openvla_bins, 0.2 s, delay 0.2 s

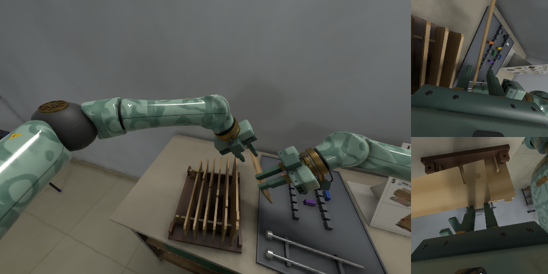R 163 129 414, -78 48 41, -2 63 -78, 21. L 139 59 464, 59 59 56, 81 -44 -39, 34. Base. Head 0 39. Camera 1340, 0 -78 -63

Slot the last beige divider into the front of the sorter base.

128 128 128 128 128 128 0 131 130 131 128 128 128 79 128 128 128 128 128
